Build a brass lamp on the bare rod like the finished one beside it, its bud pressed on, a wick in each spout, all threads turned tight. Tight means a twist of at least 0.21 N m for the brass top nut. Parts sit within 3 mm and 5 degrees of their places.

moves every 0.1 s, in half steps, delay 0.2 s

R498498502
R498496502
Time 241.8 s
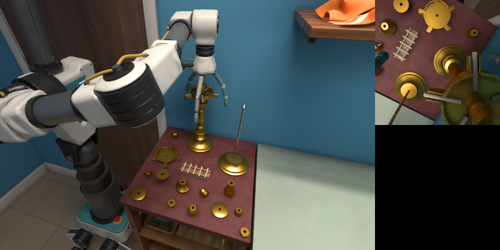C538 R516604410500600500529500596175t500404700i583548700m417548700e476546329

R496488503
R496476503e501504504
R496462503e500496508
R497450505500500498500e496486509
R497440505e492468512
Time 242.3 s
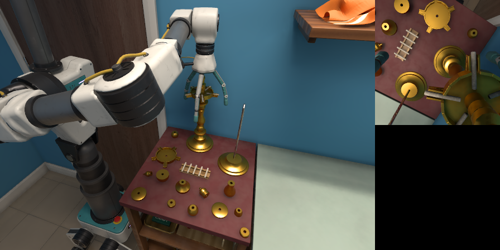C538 R516602410500600500529500596175t500404700i583548700m417548700e476546329

R498432502e490460512
R498422502e492454512
R500424502e492452512
R498434502e494454511
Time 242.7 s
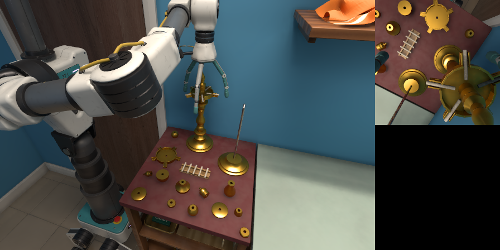C538 R516593410501600500529500596175t500404700i583548700m417548700e475542330

R498442502e496458509
R498444502e495458507
R498438502e495454507
R498438502e498450509
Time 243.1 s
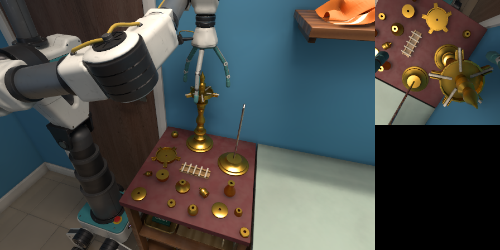C538 R516582410501600500529500596175t500404700i583548700m417548700e474535332

R498440502e498452509
R498440502e497452507
R500442502e500454508
R498440502e499454506
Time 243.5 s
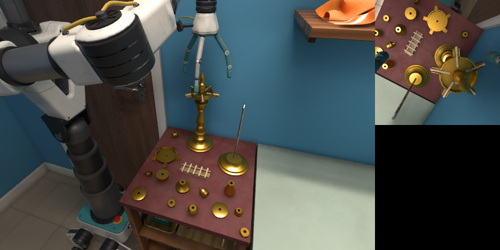C538 R516573410501600500529500596175t500404700i583548700m417548700e473527333

R498440502e499452506
R498444502e501454506
R498442502e502452508
R498440502e501452506
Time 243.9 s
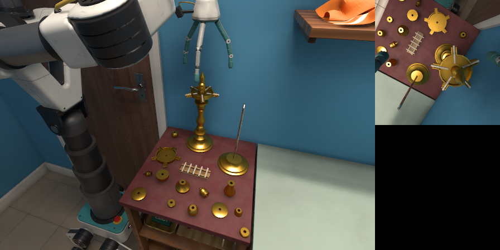C538 R516564410501600500529500596175t500404700i583548700m417548700e473520334

R499438504500500502500e501452506
R499438504e501452506
R499438504e501452506
R498438502e501454506
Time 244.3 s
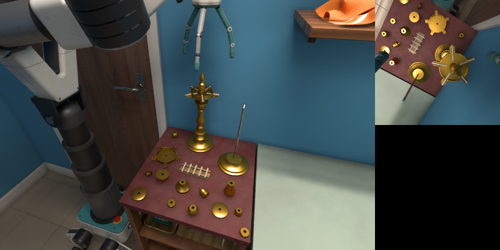C538 R516555410500600500529500596175t500404700i583548700m417548700e473512334

R498446502e504462507
R498452502e503466505
R499462504e503476505
R499474504e503484505
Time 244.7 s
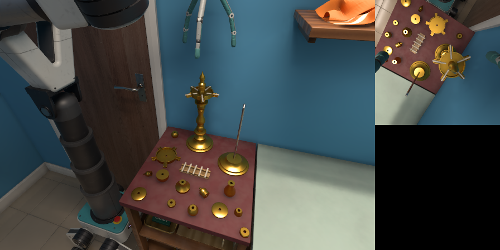C538 R516546410500600500529500596175t500404700i583548700m417548700e473505335

Re500498502
hold
hold
R498494502
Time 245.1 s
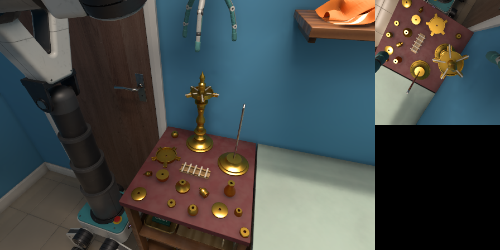C538 R516542410500600500529500596175t500404700i583548700m417548700e474502336

hold
hold
hold
R492492483500506498500t500504500i496498500m504498500e495488475
R485494460502514498500t500510500i491495500m508495500e485472440
